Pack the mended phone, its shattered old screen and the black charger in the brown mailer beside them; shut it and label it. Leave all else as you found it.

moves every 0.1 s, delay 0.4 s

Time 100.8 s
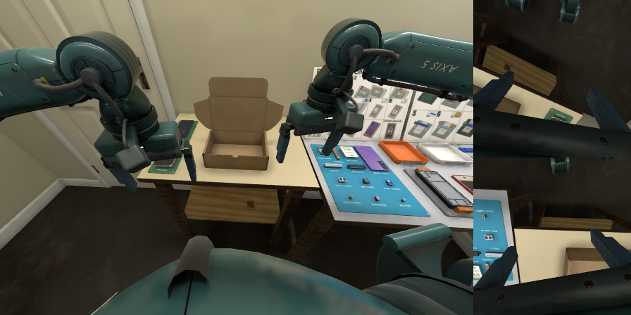C544 R540567317499600501402499480110e612523295 L462569299499600500402499479110e392524276 E488544

hold
R500503500 L500503500
R500510500e500509500 L500510500e500509500
R500518500e500518500 L500518500e500518500
R500523500e500523500 L500523500e500523500
R500524500e500523500 L500524500e500523500
R500523500e500522500 L500522500e500522500
R500516500e500519500 L500516500e500519500
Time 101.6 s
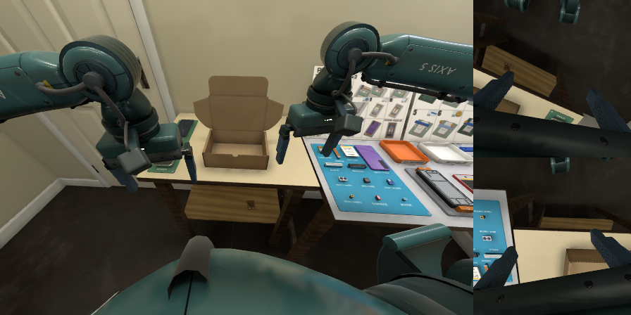C544 R540568317499600501402499480110e612522295 L462570299499600500402499479110e392524276 E488544

R500507500e500511500 L500507500
hold
L500500500
hold
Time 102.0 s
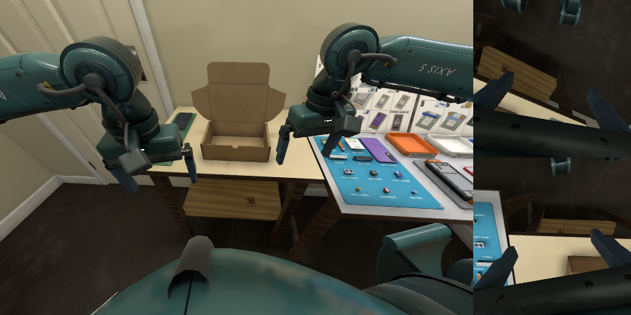C544 R540568317499600501402499480110e612523295 L462570299499600500402499479110e392524276 E488544

hold
hold
B503501493
B510502480
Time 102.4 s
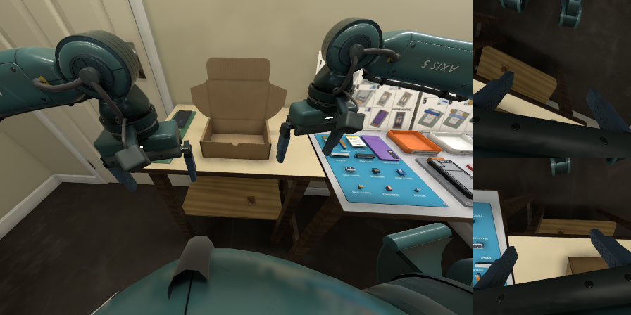C544 R540567317499600501402499480110e612524295 L462569299499600500402499479110e392525276 E488544

B518504464
B524505450
B529506440
B533506433
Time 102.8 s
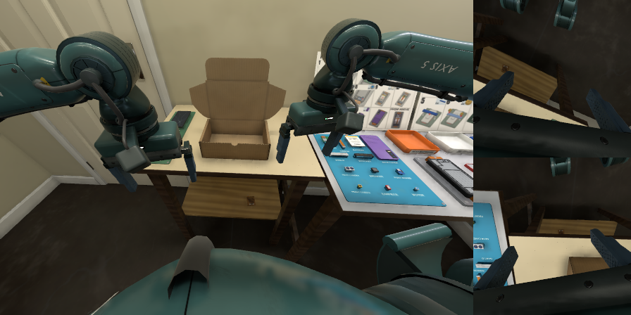C544 R540567317499600501402499480110e612524296 L462569299499600500402499479110e392525275 E488544

B535506428
B535506429
B532506433
L500500500 B529505441
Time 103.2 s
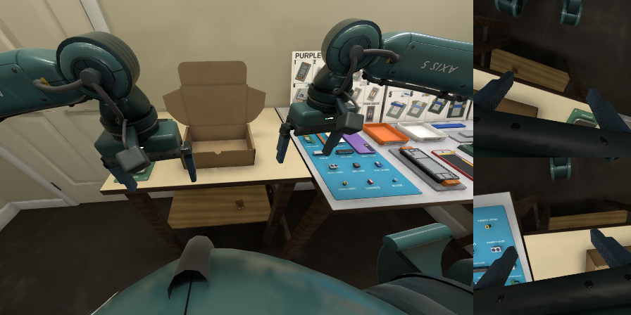C544 R540567317499600501402499480110e611524296 L462569299499600500402499479110e392525272 E488544

B524504450
B517503464
B510502479
hold
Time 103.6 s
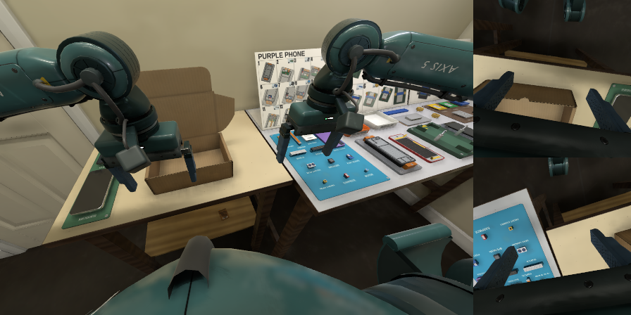C544 R540567317499600501402499480110e611524296 L462569299499600500402499479110e392525272 E488544

hold
hold
hold
hold
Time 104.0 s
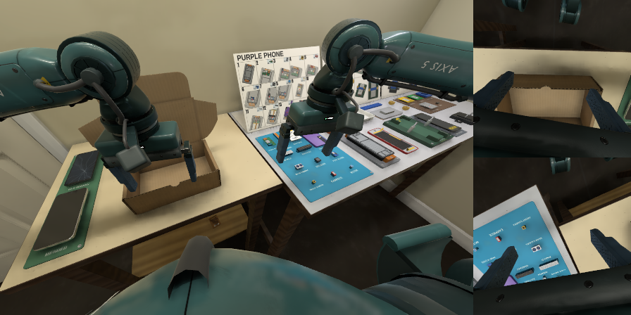C544 R540567317499600501402499480110e612524295 L462569299499600500402499479110e392525276 E488544

E505498
E521490
E541481
E550476
E539481
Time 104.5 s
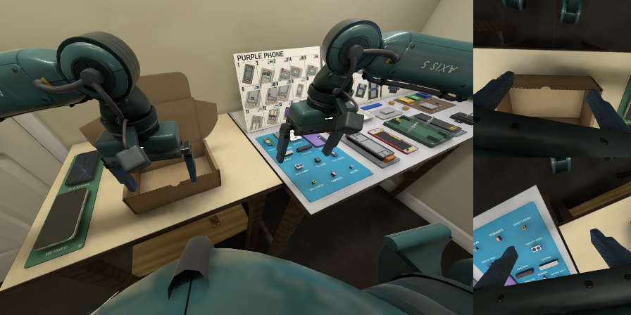C544 R540567317499600501402499480110e612524295 L462569299499600500402499479110e392525276 E488544

hold
hold
hold
hold
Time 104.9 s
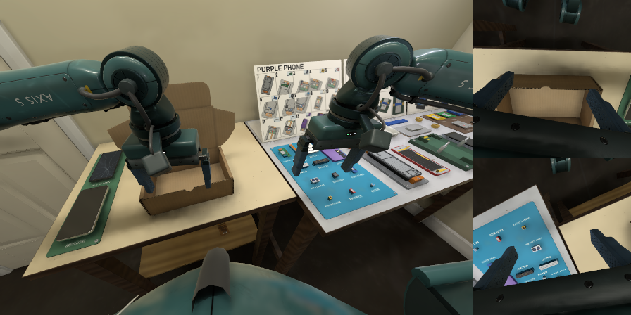C540 R552568311499600501400499493110e620525279 L471571303499600500400499492110e399526289 E496540

hold
hold
R489499508500498500460 L487501500500499500482
R477497518500495500460 L472502500500498500500
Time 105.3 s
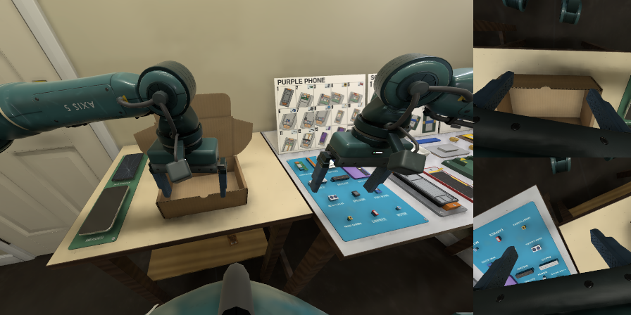C538 R558569307499600501400499500110e624526270 L477572305499600500400499499110e405527297 E500538

R465496526500492499460 L458503500500496500500
R460495530500491500461 L452504500500496500500
R459495531500491500500 L448504500500496500500
R462496529500492500500e463490529 L447504500500496500500e462509458
R471497522500493500500 L447503500500495500500
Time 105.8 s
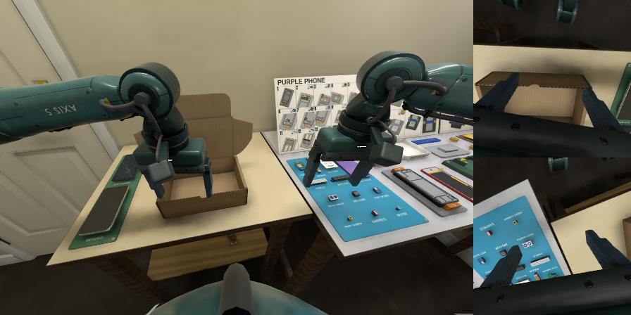C538 R552569312499600501400499495092e620524275 L470572304499600500400499497092e399528293 E500538

R481497515500495500500 L446503500500495500500
R491499507 L447504500500495501500
L447504500500495501500
R500500501 L450503500500496501500
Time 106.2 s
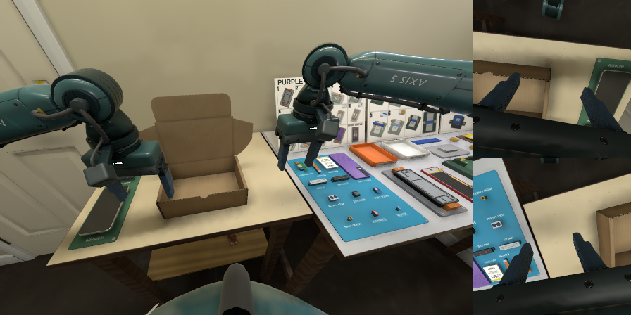C538 R535567324500600500402500483058e604520290 L447574304500600500400500491092e382533278 E500538

L455503499500496501500
L466503500
L477502500500498500500
L489501500
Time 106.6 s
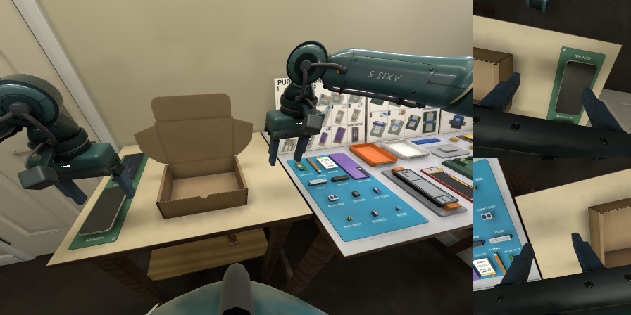C538 R531566327500600500402500480058e598519294 L425576304500600500401500483092e371538258 E500538

L497500500
hold
hold
L500500500
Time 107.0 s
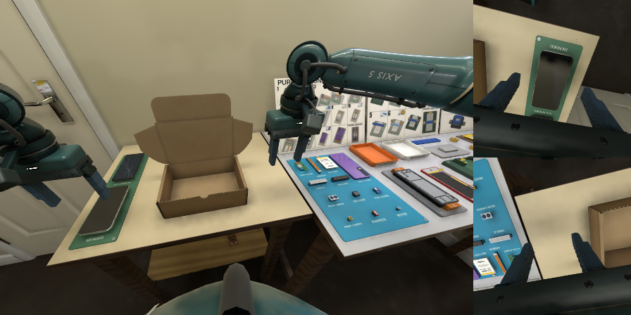C538 R531566327500600500402500480058e598519294 L412577303500600500402500480092e368540247 E500538

L500502501
L498510507
L496520513
L495529519
L495535522500499500500
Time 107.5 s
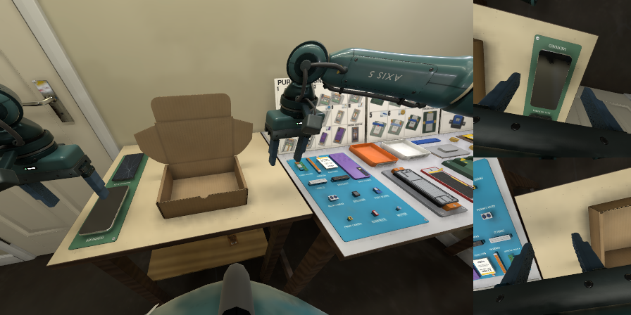C538 R531566327500600500402500480058e598519294 L411577303500600500402500480092e368541246 E500538

L496535518
L497531511
L499525505
L500518501
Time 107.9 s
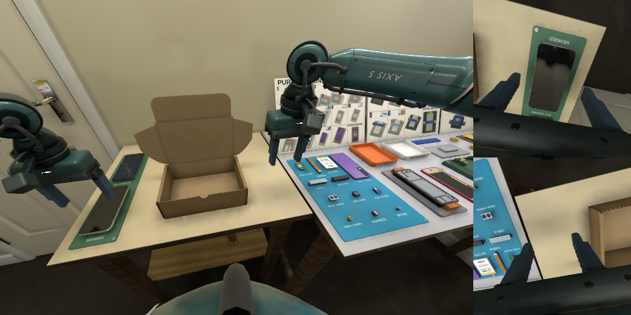C538 R531566327500600500402500480058e598519294 L410584309500600500402500480092e368542249 E500538

L500510500
hold
hold
L500499500500500500460
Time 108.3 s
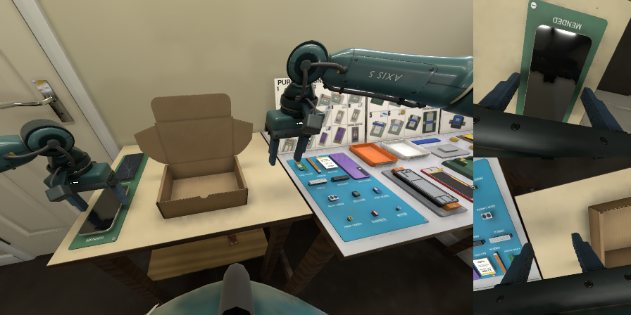C538 R531566327500600500402500480058e598519294 L409598314500600499402500479092e369544252 E500538

L500499500500500500460
L500500500500500500460
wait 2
L500500500500500500460
L500500500500500500460
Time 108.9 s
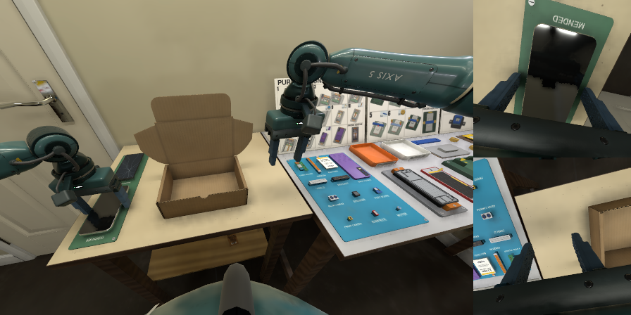C538 R531566327500600500402500480058e598519294 L409600314500600500402500479092e369545252 E500538

L500500500500500500460
L500500500500500500490
L500500500500500500490
L500500500500500500490
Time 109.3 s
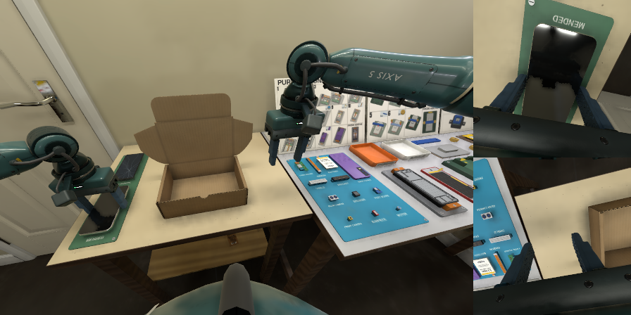C538 R531566327500600500402500480058e598519294 L409600314500600500402500479073e369545251 E500538

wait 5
Re500500500 L501487500500498500500e500494500
L502473500500496500500
L504460501500494500500
L507455502500492500500
L515457504500486500500
L525466506500480500500
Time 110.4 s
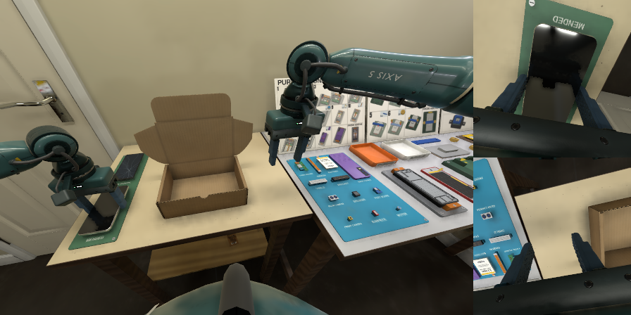C538 R531566327500600500402500480058e598519294 L409599314500600500402500478072e369544251 E500538

L535479509500474500500
L542491510500470500500e516490534
L547498511499468500500e519489536
L548501511500467499500
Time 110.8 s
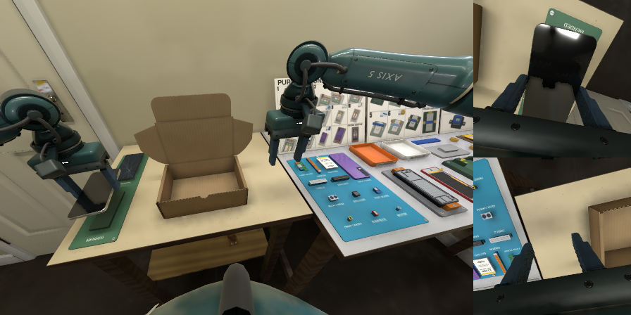C538 R531566327500600500402500480058e598519294 L412581315500600500407500464072e370540255 E500538

L549502512500466499500
L548502512500466500500
L548502512500466500500
L548502511500466499500
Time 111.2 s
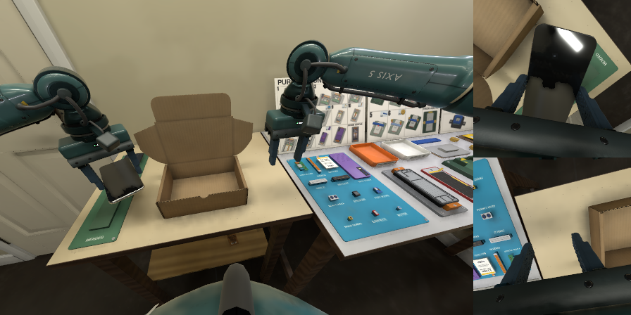C538 R531566327500600500402500480058e598519294 L429575319499600500430499429072e377536270 E500538

L546502510500468499500
L541501509500472500500e531492523
L530501507501478500500e524493516
L520500505501486500500e516496510
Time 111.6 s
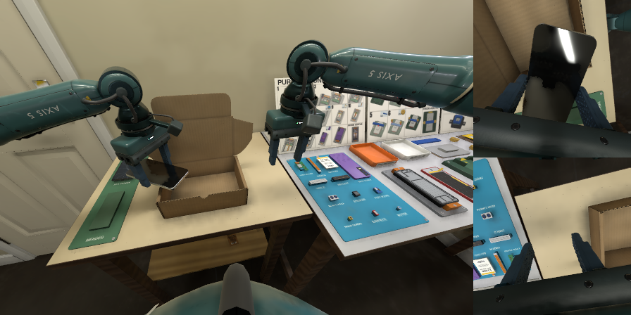C538 R531566327500600500402500480058e598519294 L450576325499600500473499404072e389533285 E500538

L510500502500493499500
hold
hold
hold
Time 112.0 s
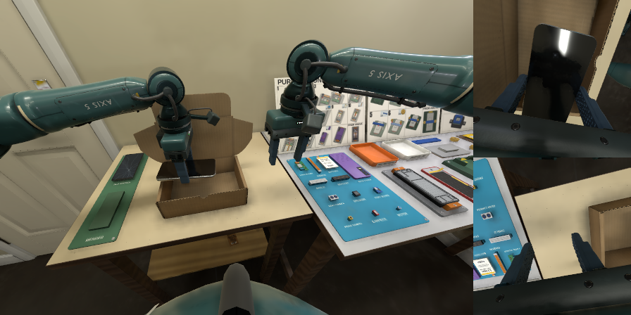C538 R531566327500600500402500480058e598519294 L467577329499600500514500401072e401530295 E500538

L499513501
L499527501
R500500500 L499538501
L499541500
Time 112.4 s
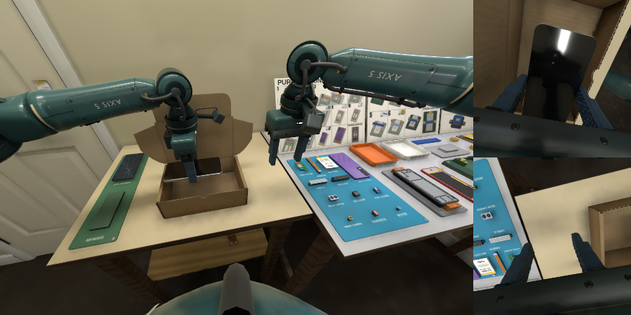C538 R531566327500600500402500480058e598519294 L470577329500600500520500402072e403530297 E500538

L498535500
L498526500
L498518500
L498514499500500500511
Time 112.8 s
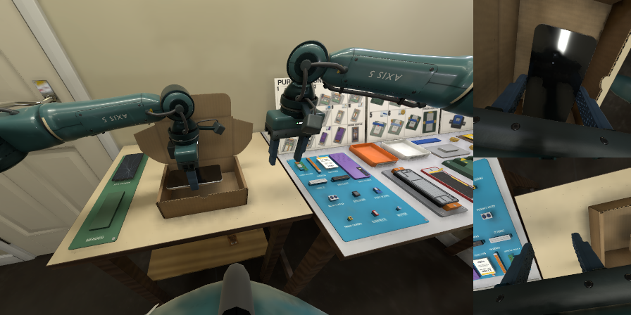C538 R531566327500600500402500480058e598519294 L469587330500600500520500402072e403535297 E500538

L499508499
hold
hold
hold
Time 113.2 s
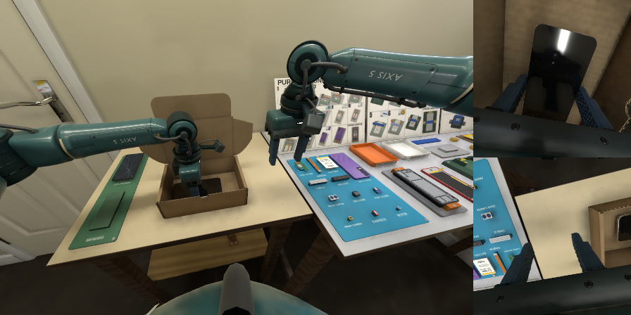C538 R531566327500600500402500480058e598519294 L469600330500600500520500402072e402541297 E500538

hold
L500489500
L500474500
L500459499e499479498
L499452498e501475498
L495456498500498500500e499478496
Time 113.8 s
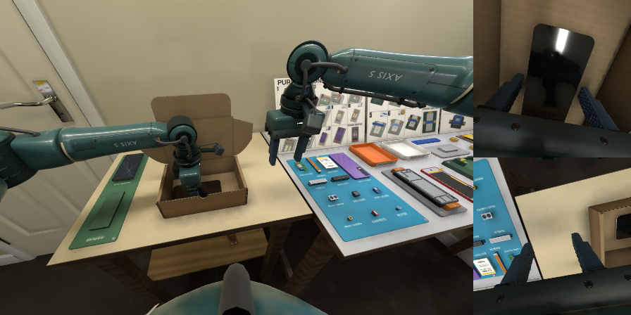C538 R531566327500600500402500480058e598519294 L468601330500600500520500402083e402542297 E500538

L489464496500496500507
L475476493500493500500
L463488490500489500500
L454495487500486501500
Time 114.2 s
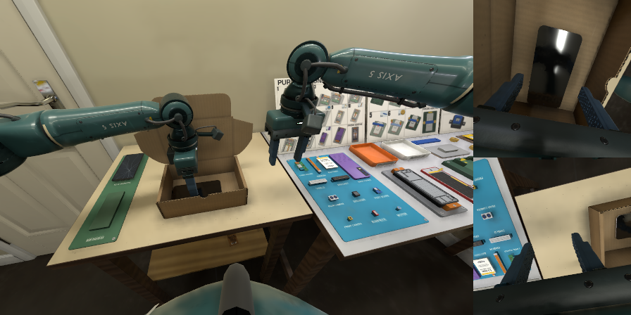C538 R531566327500600500402500480058e598519294 L468586329500600500520500402083e402535296 E500538

L451497486499485501500
L450497486499485500500
L448498487500484500500
L448498491500483501500
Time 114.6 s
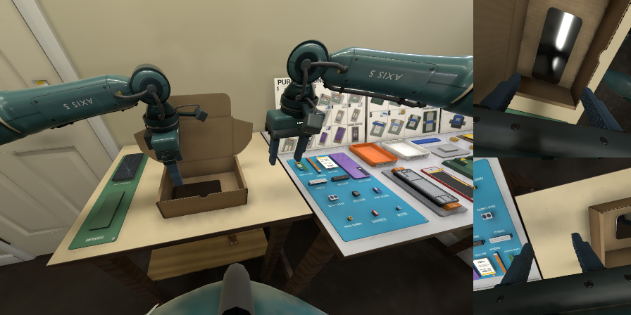C538 R531566327500600500402500480058e598519294 L458575326501600500531500405090e394530290 E500538

L448498498500480501500
L451500511500476500500e489502479
L455502523499473500500e495500490
L465503535500472501500
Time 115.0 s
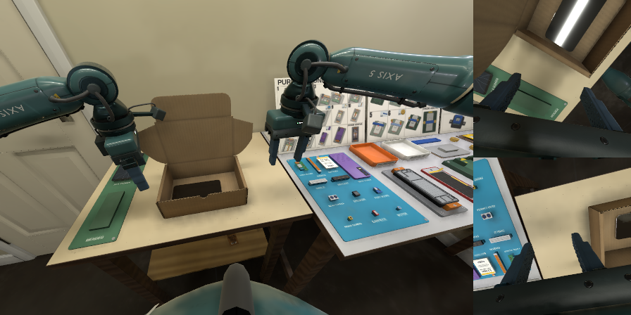C538 R531566327500600500402500480058e598519294 L437574320500600500551500414090e380533274 E500538

L473504544500472501500
L480505549500473500500
L483506551500473500500
L485505551500474501500
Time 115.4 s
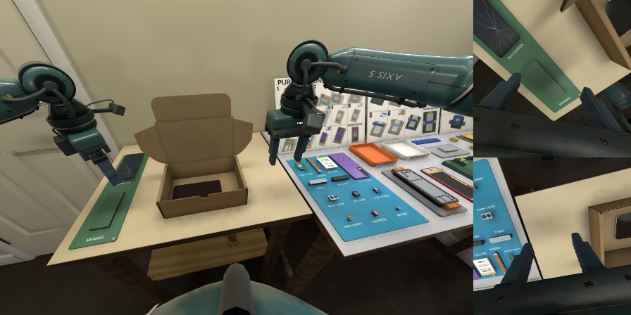C538 R531566327500600500402500480058e598519294 L416573324501600500578499437090e374535264 E500538

L486505551501474501500
L487505548501475501500
L487505544501478501500
L491504534501483501500
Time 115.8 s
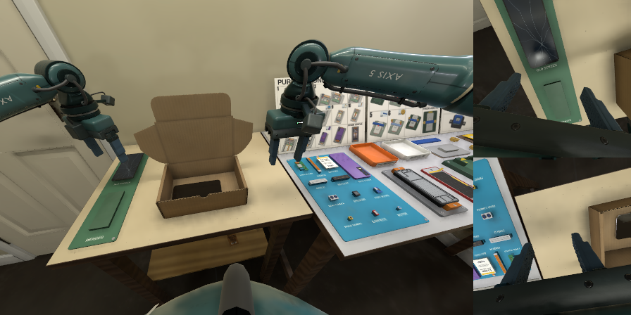C538 R531566327500600500402500480058e598519294 L406575343501600499596499473090e380534275 E500538

L495503523501489501500
L498502512501495501500
hold
L500500501500500500500
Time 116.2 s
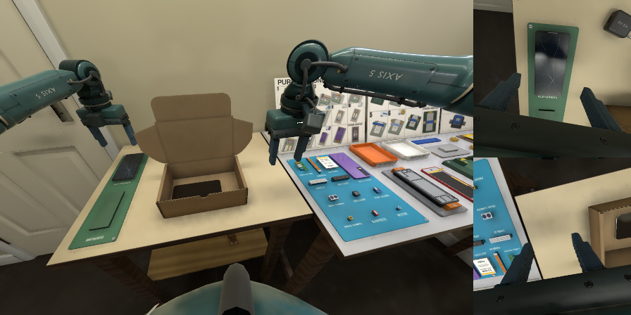C538 R531566327500600500402500480058e598519294 L399577363501600499600499510090e394533290 E500538

L500500500
hold
hold
hold
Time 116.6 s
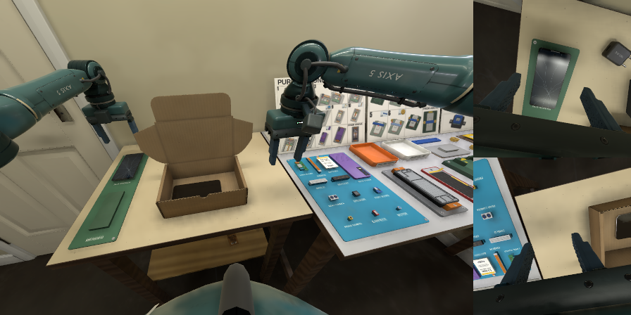C538 R531566327500600500402500480058e598519294 L397578369500600500598500520090e401533295 E500538

L501509495
L503519488
L504529482
L504533480
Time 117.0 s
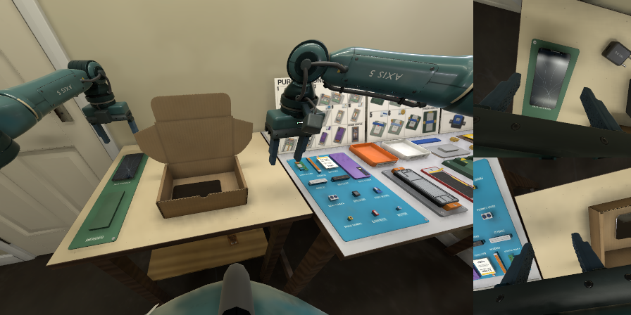C538 R531566327500600500402500480058e598519294 L397578369500600500598500520090e401533296 E500538

L503533484e483510486
L502530491
L501524496
L500518499
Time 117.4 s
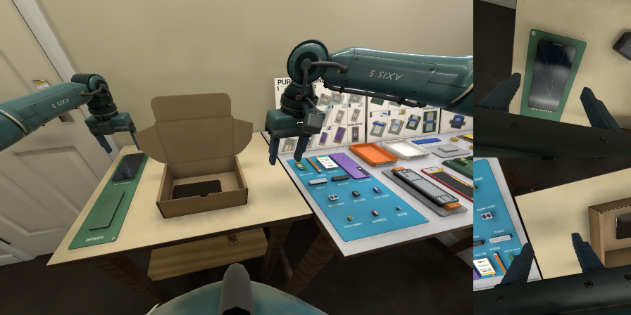C538 R531566327500600500402500480058e598519294 L399587364500600500598500520090e394537291 E500538

L500509500
hold
hold
L500500500500500500460
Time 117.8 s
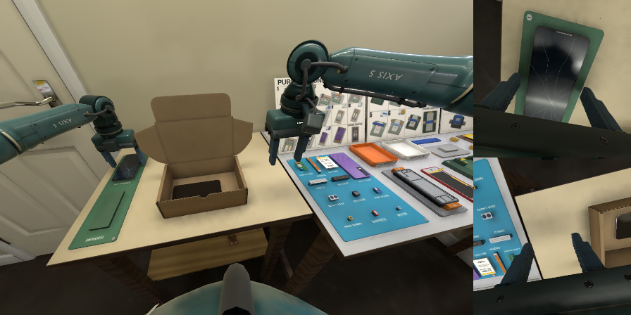C538 R531566327500600500402500480058e598519294 L399599360500600500598500520090e389541287 E500538

L500500500500500500460
L500500500500500500460
L500500500500500500460
L500500500500500500460
L500500500500500500490
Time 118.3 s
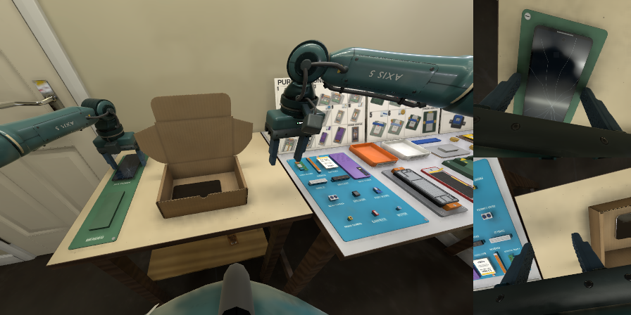C538 R531566327500600500402500480058e598519294 L399600360500600500598500520089e389542287 E500538

L500500500500500500490
L500500500500500500490
hold
hold
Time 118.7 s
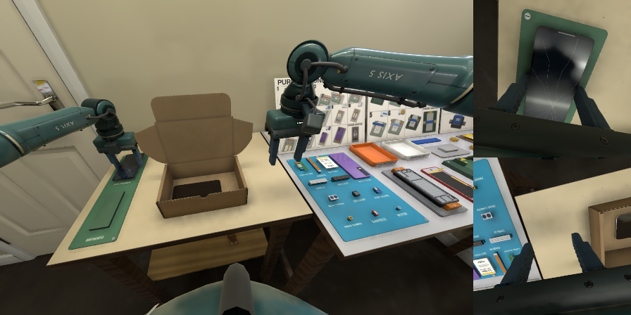C538 R531566327500600500402500480058e598519294 L399600360500600500598500520068e389542287 E500538

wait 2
L500486498
L501470495
L502456491500501500500
L503452486500504500500
L505458474500513500500
L507469462500522500500
L509482453499529500500
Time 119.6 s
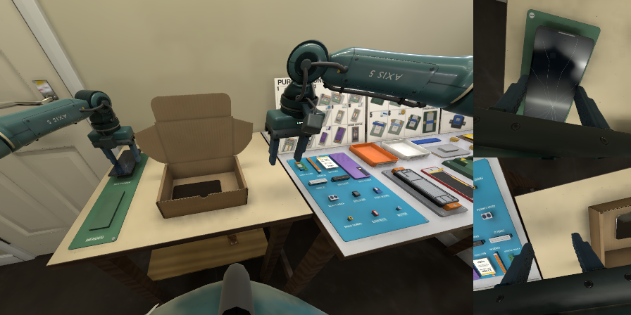C538 R531566327500600500402500480058e598519294 L400592359500600500598500520068e388540286 E500538

L511492448499533500500
L515497448499536500500
L521499451499537499500
L533500460499536499500e493498484
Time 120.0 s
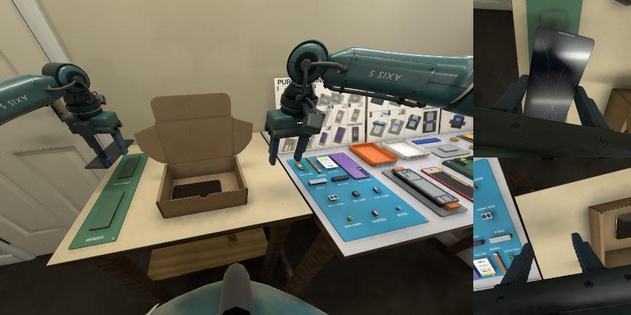C538 R531566327500600500402500480058e598519294 L402576346500600501600500497068e382534277 E500538

L543501471499534500500e501496501
L552501486499530500500e509496519
L556503499499524499500e517494532
L557503508499520499500e524491539
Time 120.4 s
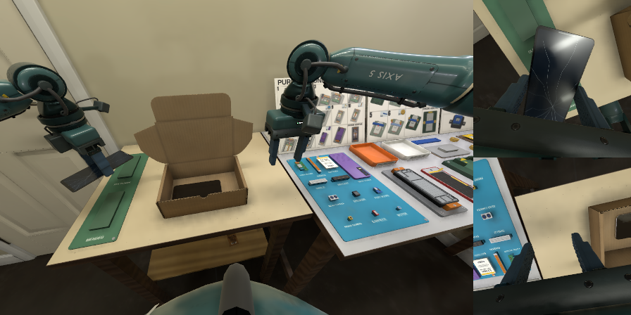C538 R531566327500600500402500480058e598519294 L410574325500600501585501447068e373536263 E500538

L556503511500518499500
L555503512500516500500
L555503513500516500500
L553502512500515499500
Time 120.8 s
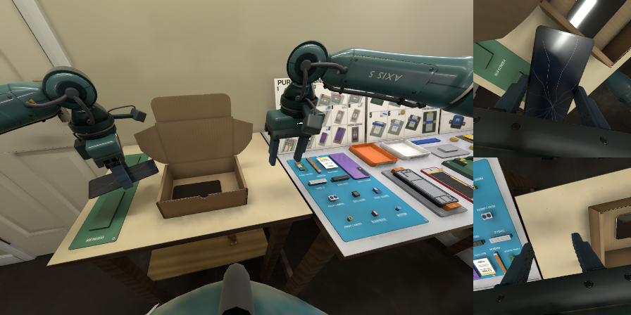C538 R531566327500600500402500480058e598519294 L432575320500600500556500417068e377534269 E500538

L548502511500514499500
L537502508501511499500
L525502506501507500500
L511501503500503500500
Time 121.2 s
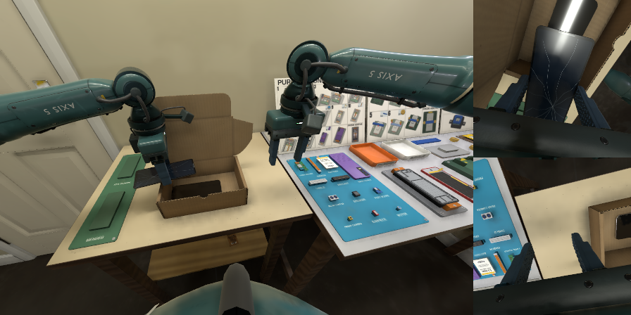C538 R531566327500600500402500480058e598519294 L455576326499600499534500406068e390531287 E500538

L503500501
L500500500500500499500
hold
L500502500
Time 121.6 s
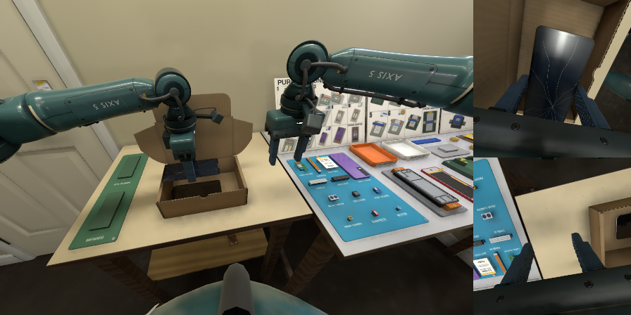C538 R531566327500600500402500480058e598519294 L470577329499600500521500402068e403531297 E500538

L499512500
L499524500
L498534501e497512500
L498537501
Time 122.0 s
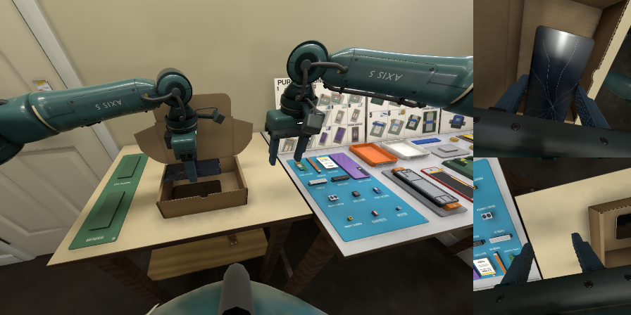C538 R531566327500600500402500480058e598519294 L470577329500600500521500402068e404531297 E500538

L499532500
L499524500
L498517500
L498512499500500500511
